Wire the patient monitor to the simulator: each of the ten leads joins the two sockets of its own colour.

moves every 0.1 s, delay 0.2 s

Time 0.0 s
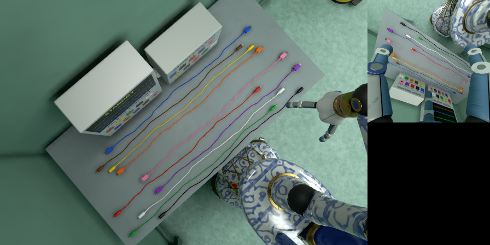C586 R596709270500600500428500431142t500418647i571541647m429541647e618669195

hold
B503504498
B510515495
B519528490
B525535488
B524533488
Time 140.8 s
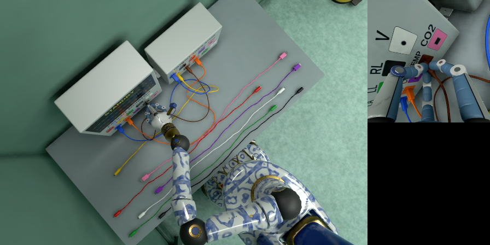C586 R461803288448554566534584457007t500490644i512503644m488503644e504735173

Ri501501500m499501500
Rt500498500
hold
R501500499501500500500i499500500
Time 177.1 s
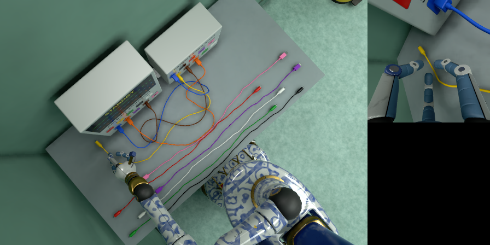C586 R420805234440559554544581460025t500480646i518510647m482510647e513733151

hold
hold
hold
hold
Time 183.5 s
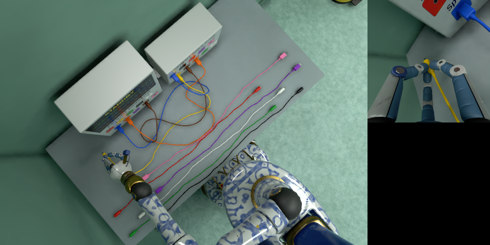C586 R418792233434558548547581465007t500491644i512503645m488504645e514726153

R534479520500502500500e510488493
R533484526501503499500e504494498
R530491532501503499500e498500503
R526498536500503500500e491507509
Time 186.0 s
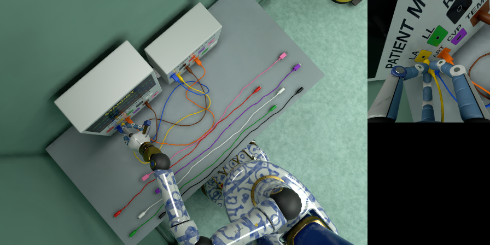C586 R437788265440558555543582461006t500491644i512503645m488503645e510729160

R498499503
R497499504i484496491m515496492
R497499505
Rt500502500
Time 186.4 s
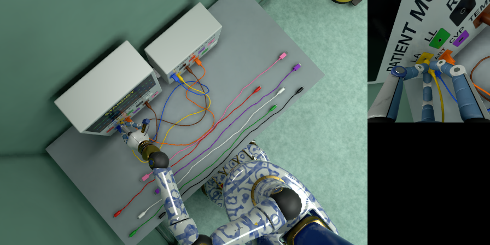C586 R436787266440558555543582462006t500491644i512503645m488503645e509728161

Rt500501500
R498501502
hold
R498501502500500501500
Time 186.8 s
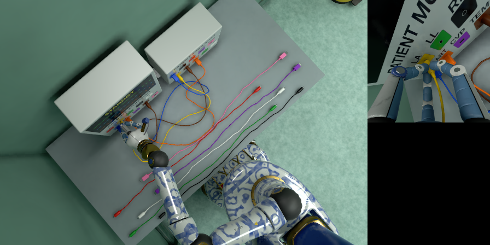C586 R436787266440558555543582461006t500492644i511504645m488504645e509728162

R499501503497500504500
R499501503494500507500
R499501504493500509500m516497492
R499501504493500508500
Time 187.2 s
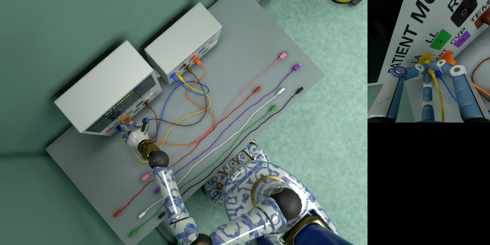C586 R436787266439557554541582460006t500492644i511504645m488504645e509728162

R499500503498500502500
R498500502504500495500
R497500501508500492500
R497500502508500491500
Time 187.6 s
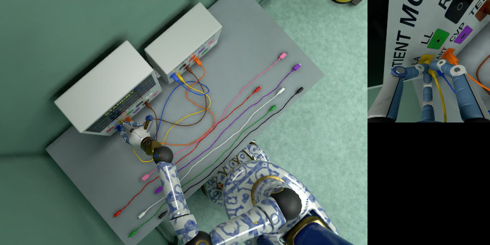C586 R436787267434556550534582454006t500492644i511504645m488504645e508728164

R497500502508500491500
R497500502508500491500
R497501501508501491500
R497501502507501492500i484496491
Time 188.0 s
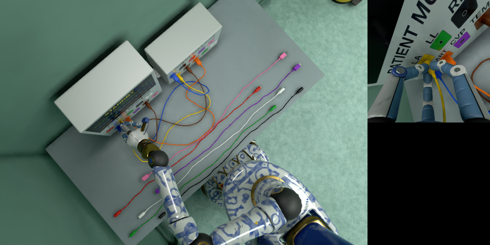C586 R436787267441558555545581463006t500492644i512504645m488504645e509727163

R498500503502500498500
R499500503497500505500
R499501504493500508500
R499500504493500509500
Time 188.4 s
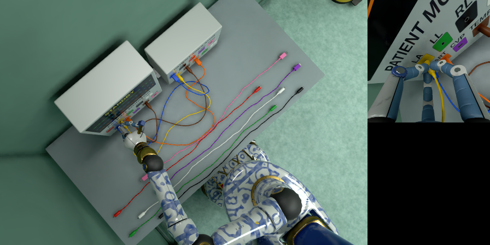C586 R435787266446559560552579469006t500492644i512504645m488504645e510724163

R499500503496500506500
hold
Rm516495492
hold
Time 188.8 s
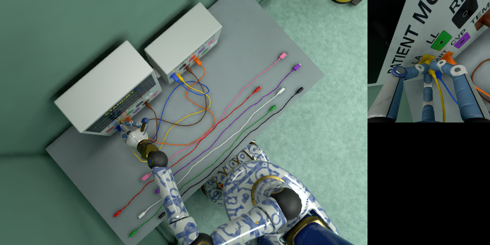C586 R435787267440558555543582462006t500492644i511504644m488505645e509726163

hold
Ri483496491
R499500502
hold
R500500501
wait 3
Ri484497492
Ri488497494m512497494
Ri496499498m504499498
Rt500499500i501500500m499500500
Rt500498500i501501500m499500500
Rt500497500i501501500m499501500
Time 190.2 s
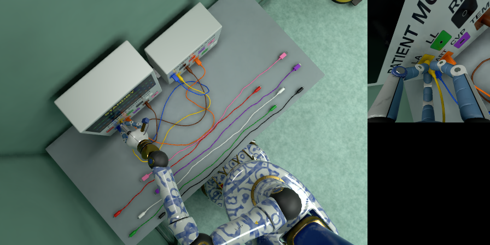C586 R436787267440558555543582462007t500492644i512504645m487505645e509726163

Rt500497500i501501500m499501500
Ri501501500
hold
R500501500500500501500
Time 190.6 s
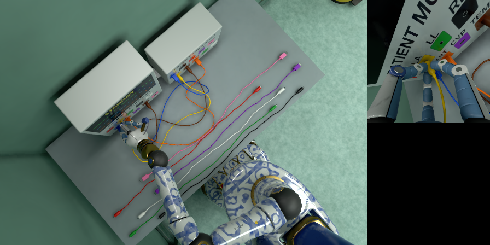C586 R435787267440557556543582462012t500489644i513505645m485506645e509726163

R502503496504502505500i499500500
R504504492508505508500t500501500i499499500m501500500e504541470
R505506490511507511500e508554464
R506508491511507511500t500497503i500502502m501502501e511561467
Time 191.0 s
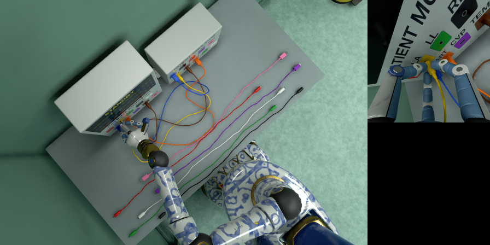C586 R436788267439555557540584463013t500488644i514506645m484506645e509729161

R505509493509506510500t500499503i498501502m503501501e513561475
R503508495508505508500t500501502i497501501m503500501e513554483
R502507497505503505500t500499500i496499500m504499500e509537492
R501505499i495498500m504498500e505521497
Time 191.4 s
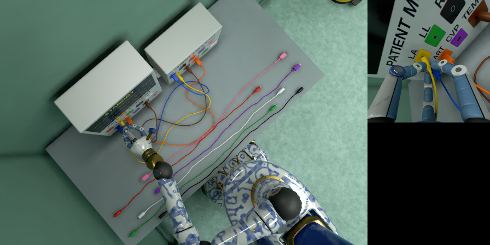C586 R438790263438537570525593472014t500486646i513507646m486507646e513752148

Ri496498500m504498500e502510500
R500499501i496497500m504498500
R499497502i495497500m505497500
R498496503t500504498i495497497m505497497
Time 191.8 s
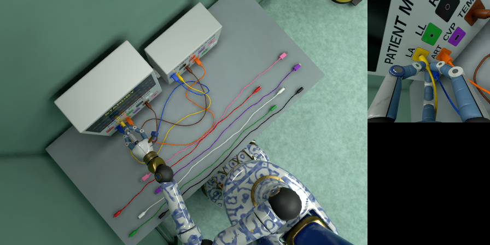C586 R438791263439531573520595476009t500485647i509505647m490506647e516762146

R498496503t500512495i485491490m515491490
R498498504t500519490i476486481m524486481
R497499505t500521488i474485478m526485479
R497500507t500519489i475485479
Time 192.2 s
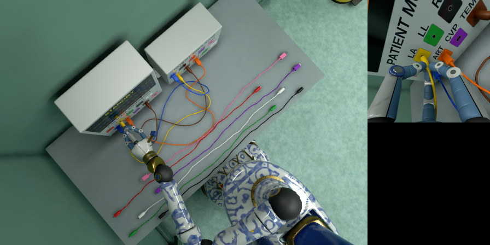C586 R438790263439531573520595476005t500487646i507504647m491505647e515761146

R496501508
R496502508t500517490m525485480
R495502509i475485480
R494502510
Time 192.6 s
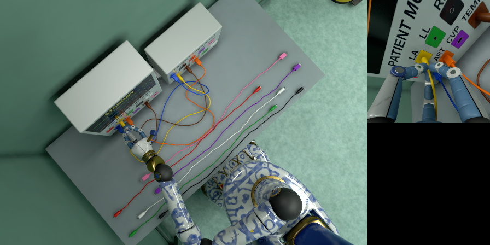C586 R438789264438530573519595477001t500490644i506504646m492505646e515761147

hold
hold
hold
R498501504t500515492i478486483m522486483e499502502
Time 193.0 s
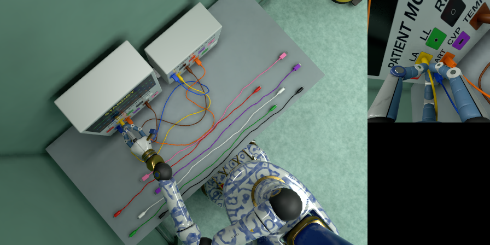C586 R437789265438530573519595477001t500490644i506504646m493506646e514761148

R499500501t500507497i489493492m512492492
R499499501t500493501i506503499m495502499
R500498501t500487502i514508500m488506500
R501498500t500486502i515508501m486507501
R502497498t500490502
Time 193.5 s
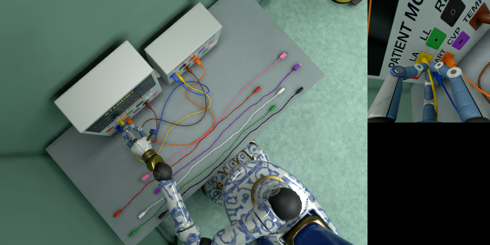C586 R437789265439531573519595476004t500489645i507505646m492506646e514762148

R504497494t500498501i504502501m496502501
R507497491t500501500
R513496485500499500500
R518494479500498500500
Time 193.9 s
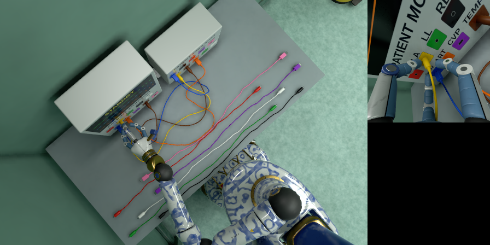C586 R438788265439531573520595476032t500476647i520512646m479512647e515761147

R520495476499493499500
R518497475498487497500
R513500479498483497500e510518493
R509502482498482497500e504520502
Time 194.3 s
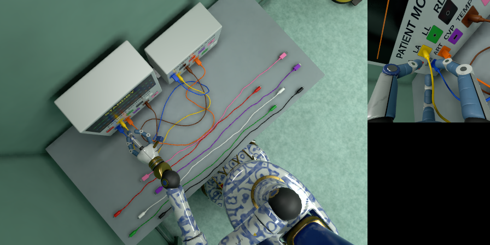C586 R445786256435531569521595477031t500477647i520512647m480512647e521761139

R507504485498482496500
R506505486498481496500e493504509
R506505486498481497500e489493510
R506505485499481497500e484472512
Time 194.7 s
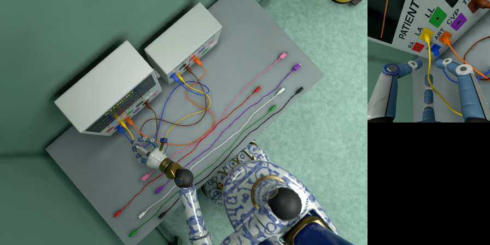C586 R449787247422537551531593481030t500477647i520512647m480512647e524768138

R506504486499481497500e483472513
R506504486498481496500e484484517
R506505486498481496500e485489518
R506505486498481496500e484483519
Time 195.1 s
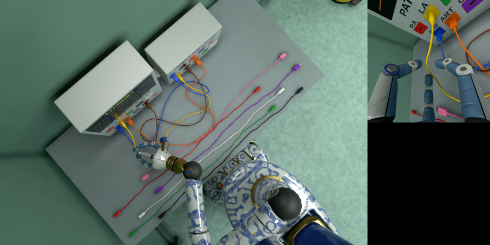C586 R451789240413541529539591489030t500477647i520512647m480512647e519761142

R506505486499481496500e484480522
R505504487499481496500e485482522
R505504488500481497500e486483523
R505504489501481497500e487484524
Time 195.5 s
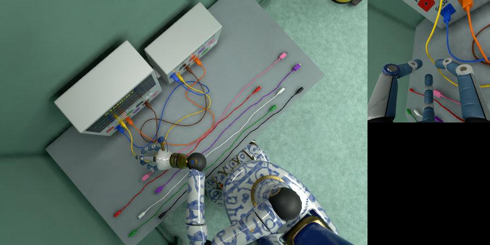C586 R453791233412546505546589498030t500477647i520512647m480512647e513755149

R504505488501481496500
R504505488500481496500
R505505488500481496500
R505504488501482496500
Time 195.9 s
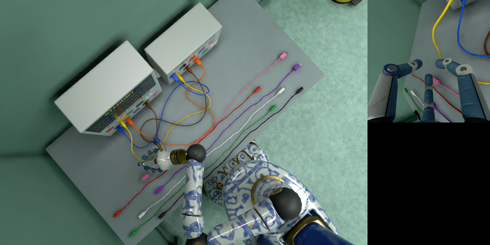C586 R455793227416551482549586512030t500477647i520512647m480512647e508750157

R505505488501482496500
R505509487501482496500
R504515487501485497500
R504520487501488498500
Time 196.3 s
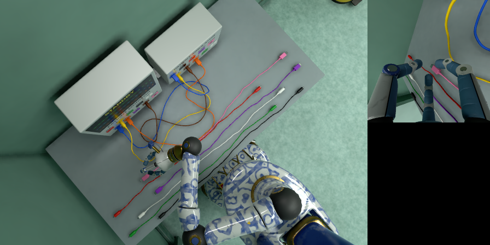C586 R457795222425555464549583524030t500477647i520512647m480512647e505752164

R503519489500492499500e497444516
R502515492500495500500e497442518
R502506494e500471509
hold
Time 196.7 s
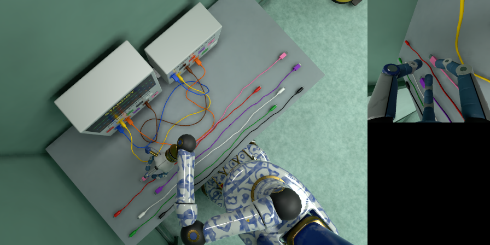C586 R459804216436558450546581535030t500477647i520512647m480512647e504745168

hold
hold
R497503499500501499500
R494506498500502499500e501493500
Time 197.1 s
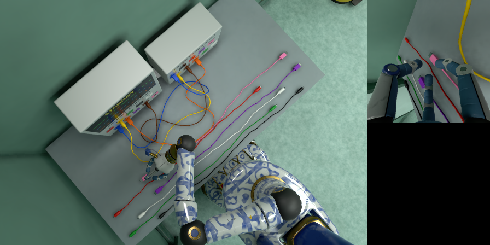C586 R459805214437558449545581537030t500477647i520512647m480512647e504738171

R492508497500503500500e501489503
R491509497501503500500e502485502
R492510497501502500500e501490503
R495509497e500495504
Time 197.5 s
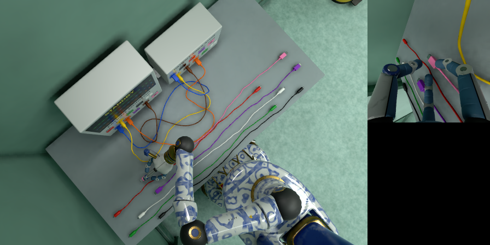C586 R457808213436559450547581535030t500477647i520512647m480512647e504736171

R497507499500501500500
R498506500t500503500i498499500m503499500
R500505499t500508500i493496500m507496500
R500505500i494496500
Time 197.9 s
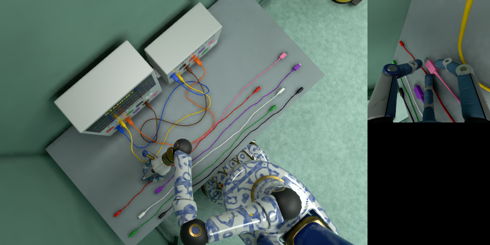C586 R455812212435559452547581535030t500477647i520512647m480512647e504733172

R500505500t500504499i494497498m506497498
R500504500t500507497i490495495m511495495
R500504500t500508496i488495494m514495494
Rm513497495
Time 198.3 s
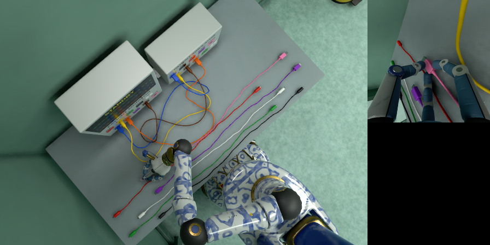C586 R455813212435559452548581535017t500484646i515507646m484506647e504734173

hold
hold
R499496500
R498489501500501500500
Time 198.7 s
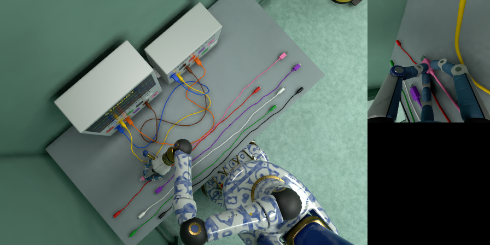C586 R455814212435559452548581535010t500491643i514504645m485502645e504734173

R497478502e504486495
R498469504500502500500e506481494
R498459508500504500500e508474495
R499455514500507501500e510470495
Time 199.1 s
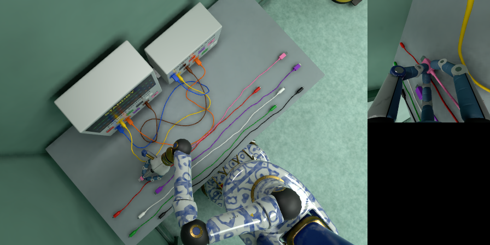C586 R454808213435559453548580534010t500491643i514504645m485503646e505731172

R504462524501512501500e509474500
R509473534501516500500e506482504
R512480539500518500500e503487506
R513484540500518500500e502490507
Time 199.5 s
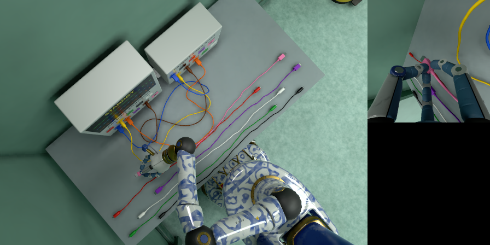C586 R455792221429559462552581528010t500491643i514504645m485503646e508720171

R513485540501518500500e503490507
R512485540501519500500e503491505
R512485539501519501500e503491504
R512487538501519501500e502493503
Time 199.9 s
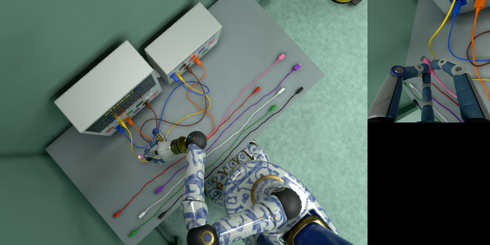C586 R459786236422559480557580516010t500491643i514504645m485503646e509716174

R513491535501519500500e502495500
R513493531501519499500e503496497
R513496527501518499500e502500494
R512498525501518500500
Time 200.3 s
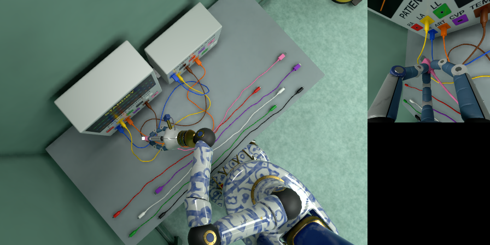C586 R465780254420559505559581499010t500491643i514504645m485503646e510712176

R512500525501519500500
R513500524501519500500
R513500524501519499500e500505492
R513500525501519499500e499507492
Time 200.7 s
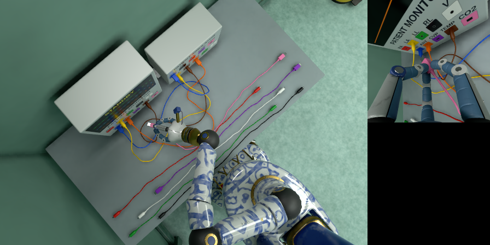C586 R471780266424559527557580484010t500491643i514504645m485503646e511712174

R512500525501519500500
R512501525501518500500
R511506526501518499500
R508513526501517499500
